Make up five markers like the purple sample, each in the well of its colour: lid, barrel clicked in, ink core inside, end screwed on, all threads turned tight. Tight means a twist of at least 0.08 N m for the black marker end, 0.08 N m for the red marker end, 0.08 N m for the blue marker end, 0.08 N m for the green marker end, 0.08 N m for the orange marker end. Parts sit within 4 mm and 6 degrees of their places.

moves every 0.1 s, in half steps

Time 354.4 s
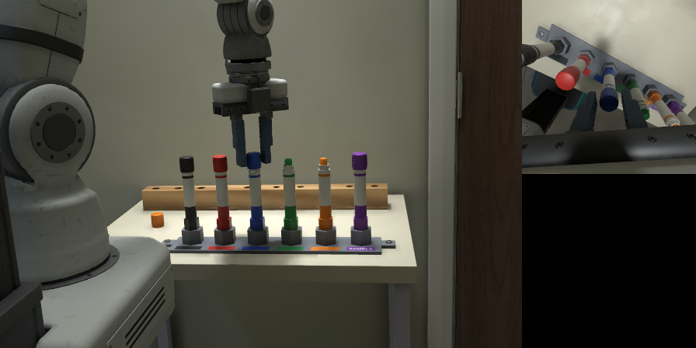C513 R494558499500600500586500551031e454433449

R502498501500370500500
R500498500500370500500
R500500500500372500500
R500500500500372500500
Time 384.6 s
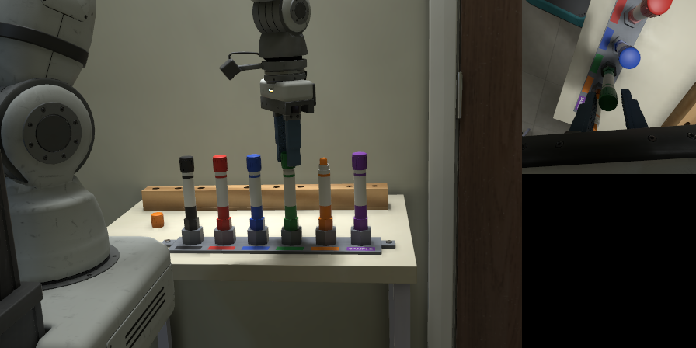C513 R508557498501600500460500592031e460435451

R500500500500474500500
hold
hold
hold
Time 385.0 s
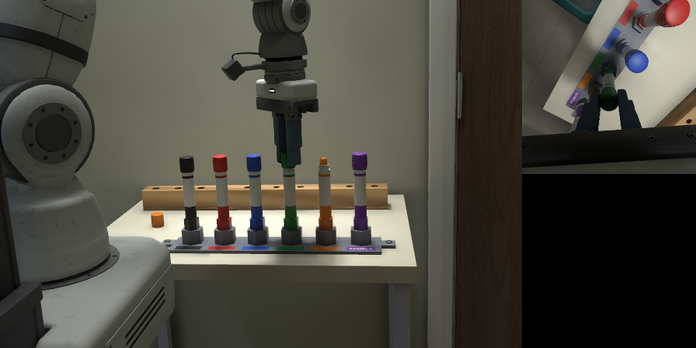C513 R508557498501600500450500586022e460435451

hold
R500500500500516500493
R500500500500542500504
R500500500500574500500
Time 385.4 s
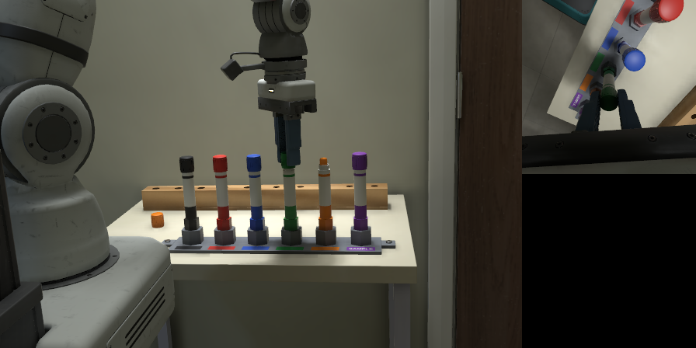C513 R508557498501600500461500592021e460435451

R501500498500604500500
R499500497500622500500
R498500499500628500500
R498500499500628500500
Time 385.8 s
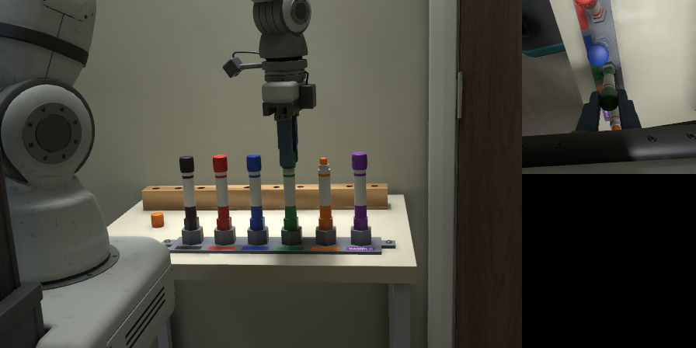C513 R508557497501600500537500593021e460435450

R500500500500630500500
R500500500500630500500
R500500500500630500500
R498500499500630500500
